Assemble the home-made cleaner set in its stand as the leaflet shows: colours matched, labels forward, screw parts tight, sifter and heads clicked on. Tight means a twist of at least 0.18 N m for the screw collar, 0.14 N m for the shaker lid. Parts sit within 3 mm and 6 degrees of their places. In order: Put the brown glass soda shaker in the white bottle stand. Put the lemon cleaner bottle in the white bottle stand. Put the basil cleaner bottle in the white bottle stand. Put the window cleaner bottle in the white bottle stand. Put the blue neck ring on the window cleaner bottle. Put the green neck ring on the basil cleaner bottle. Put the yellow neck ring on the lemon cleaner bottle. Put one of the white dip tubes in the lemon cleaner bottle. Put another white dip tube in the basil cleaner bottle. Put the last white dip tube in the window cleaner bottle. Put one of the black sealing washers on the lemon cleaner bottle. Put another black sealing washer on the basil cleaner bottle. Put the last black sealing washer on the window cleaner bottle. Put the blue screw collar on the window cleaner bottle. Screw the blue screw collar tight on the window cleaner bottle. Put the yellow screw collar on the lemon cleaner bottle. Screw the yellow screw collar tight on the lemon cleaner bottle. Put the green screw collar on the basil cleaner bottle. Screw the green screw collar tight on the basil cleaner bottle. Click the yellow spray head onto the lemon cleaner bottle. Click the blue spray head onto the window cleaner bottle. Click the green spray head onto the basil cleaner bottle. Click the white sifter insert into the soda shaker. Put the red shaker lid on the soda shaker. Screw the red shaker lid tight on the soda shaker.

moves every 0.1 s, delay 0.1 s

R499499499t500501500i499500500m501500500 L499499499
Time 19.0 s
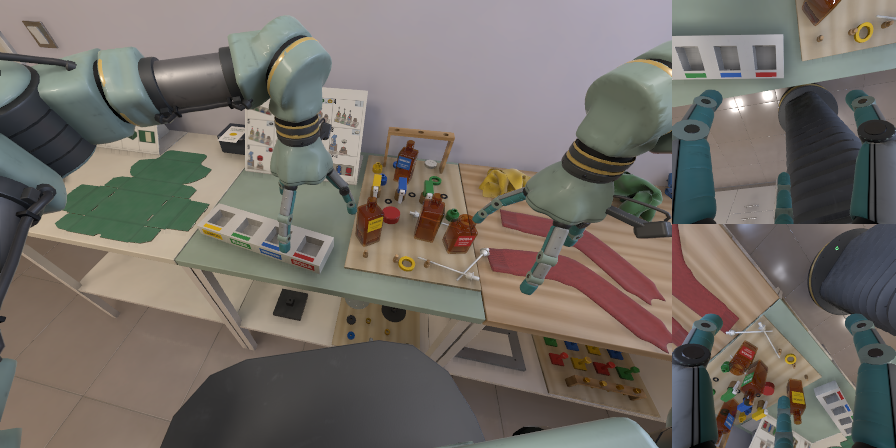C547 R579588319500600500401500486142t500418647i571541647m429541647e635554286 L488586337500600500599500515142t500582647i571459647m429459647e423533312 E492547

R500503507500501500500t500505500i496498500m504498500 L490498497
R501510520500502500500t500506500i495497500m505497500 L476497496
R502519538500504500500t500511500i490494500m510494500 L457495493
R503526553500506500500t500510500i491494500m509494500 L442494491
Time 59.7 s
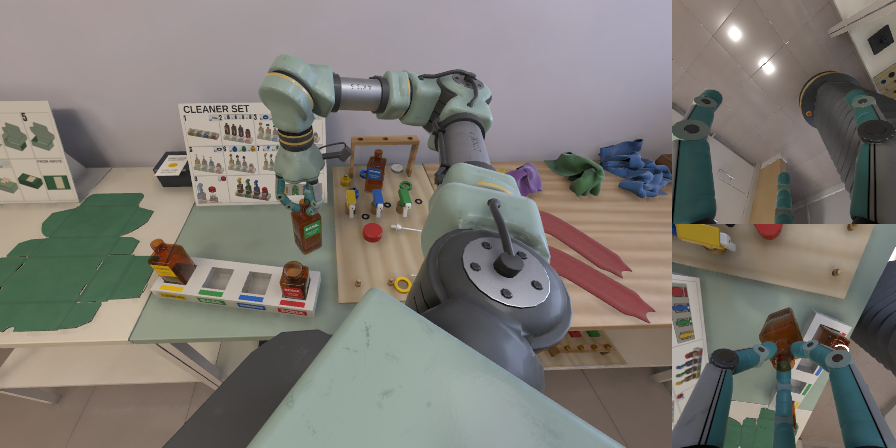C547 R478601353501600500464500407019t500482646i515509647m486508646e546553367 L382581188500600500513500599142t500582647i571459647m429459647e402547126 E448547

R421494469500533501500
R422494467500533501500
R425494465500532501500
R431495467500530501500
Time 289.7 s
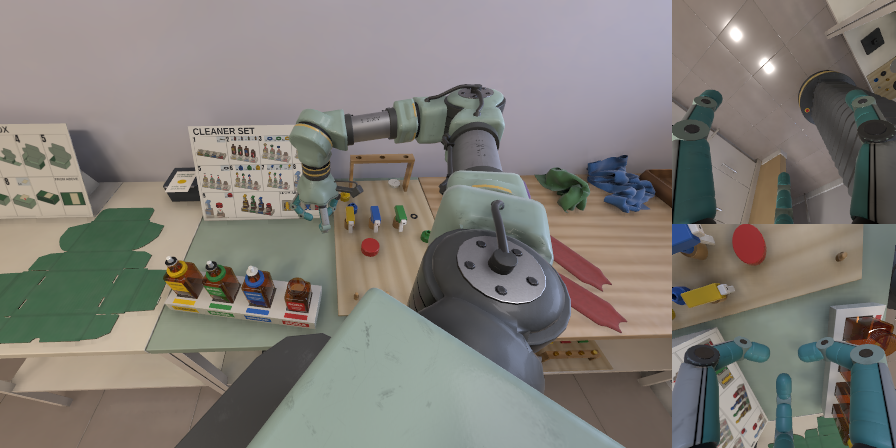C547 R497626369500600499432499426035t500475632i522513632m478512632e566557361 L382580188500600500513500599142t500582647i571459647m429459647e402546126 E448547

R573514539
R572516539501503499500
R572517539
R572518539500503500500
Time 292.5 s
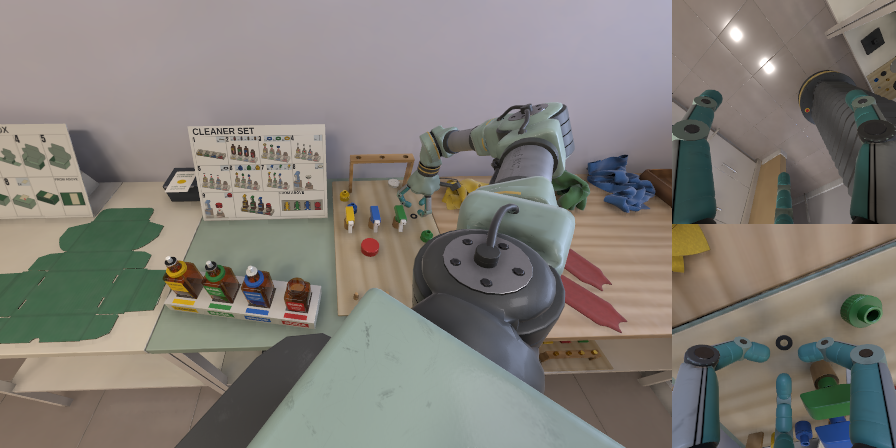C547 R568655409501600500426501433035t500475632i522513632m478512632e584559351 L381580189500600500513500599142t500582647i571459647m429459647e401546126 E448547

R500509499
R500519499500501501500
R500527499
R500527499
R500519499500500500500
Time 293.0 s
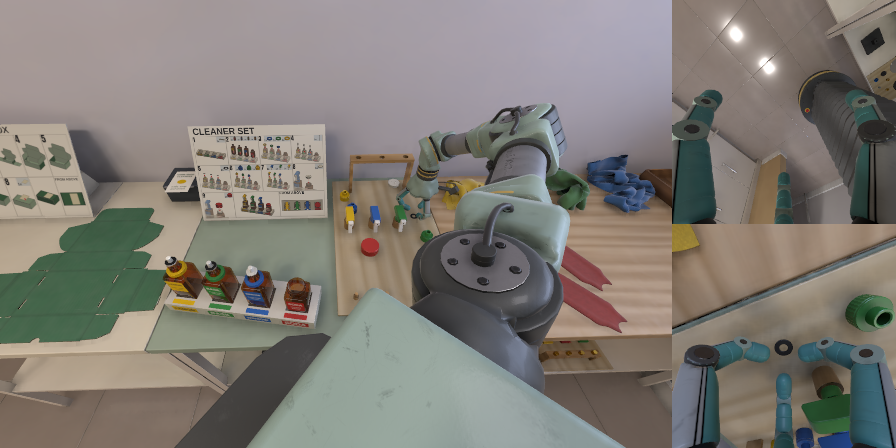C547 R567661409500600500426500433035t500475632i522513632m478512632e580561354 L381580189500600500513500599142t500582647i571459647m429459647e401546126 E448547

hold
hold
hold
Rt500504500i497498500m503498500
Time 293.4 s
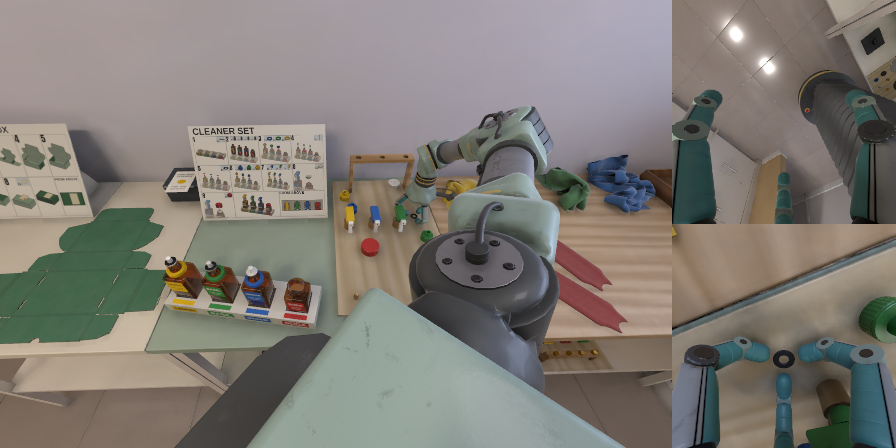C547 R568665409500600500426500433034t500475632i522512632m479512632e579562355 L381580189500600500513500599142t500582647i571459647m429459647e401546126 E448547

Rt500505500i496498500m504498500
hold
R500499499t500503500i496498500m504498500
Rt500503500i496498500m504498500
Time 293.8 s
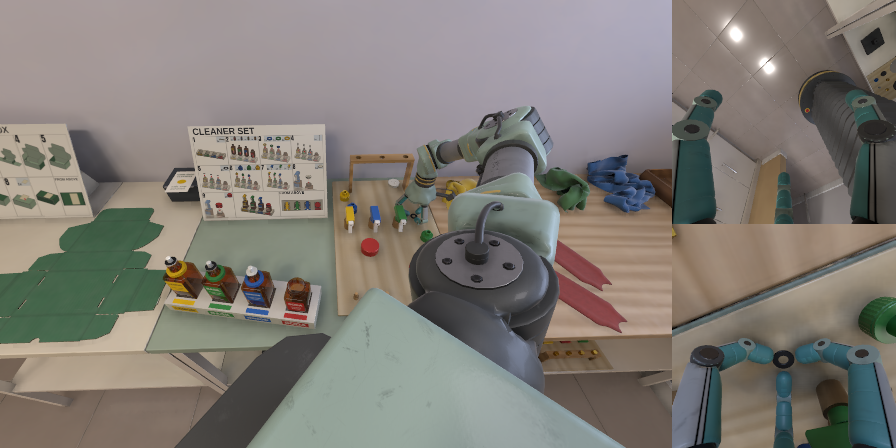C547 R568665409500600500426500433026t500479632i519511632m482510632e578562355 L381580189500600500513500599142t500582647i571459647m429459647e401546126 E448547

Ri496498500
Rt500503500i496498500m504498500
Rt500503500i496498500m504498500
Rt500499500i500500501m499500500
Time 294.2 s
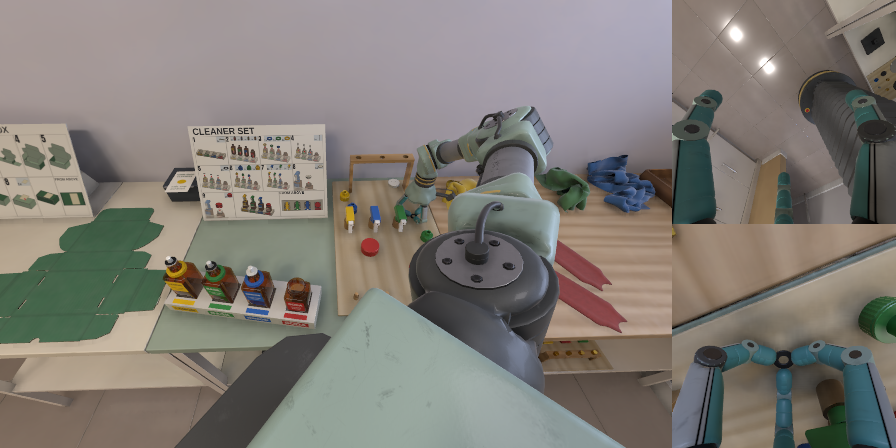C547 R567665409500600500426500433019t500482632i515509632m486509632e578562355 L381580189500600500513500599142t500582647i571459647m429459647e401546126 E448547

R500491499t500501499i497498498m502498498
R500476499t500502498i496497497m504497497
R499458499
R499443498t500504498i496497497m505498497
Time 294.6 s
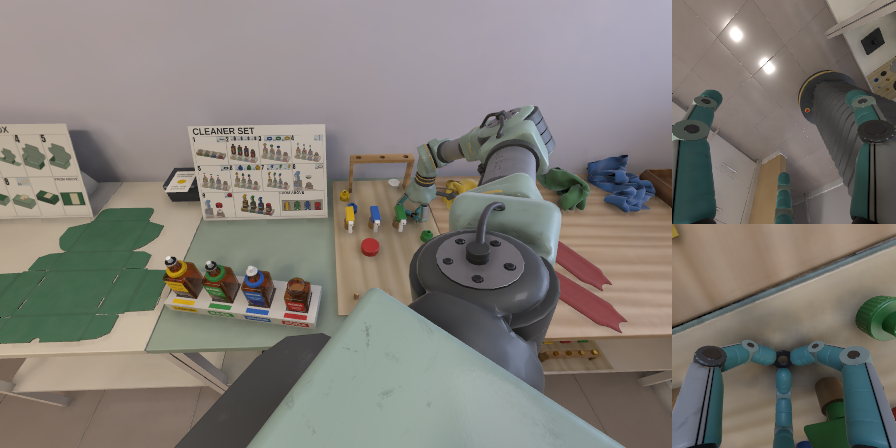C547 R567661409500600500426500433019t500482632i514508632m485508632e582560353 L381580189500600500513500599142t500582647i571459647m429459647e401546126 E448547

R492437492
R481437484500499500500
R465447474500498500500e521493482
R450460465e513497488
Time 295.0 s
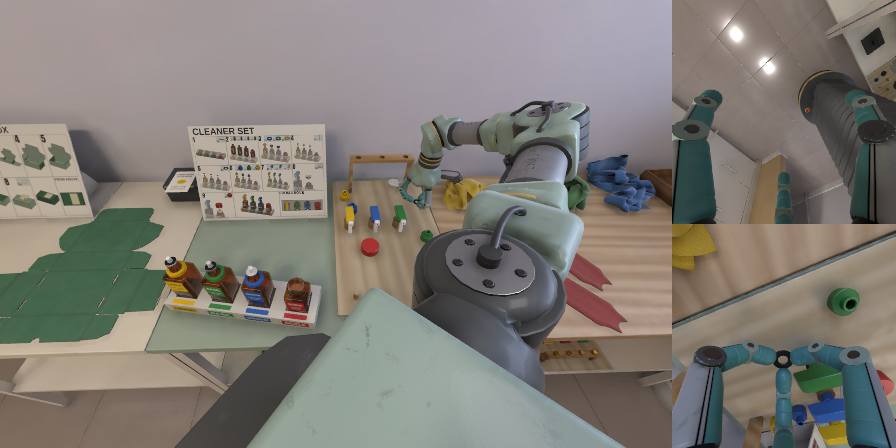C547 R564643406500600500426500433018t500482633i514508632m485508632e591556346 L381580189500600500513500599142t500582647i571459647m429459647e401546126 E448547

R439473458500497500500e506499494
R433481453500497500500e498501501
R431485451500497500500
R430486450500497500500
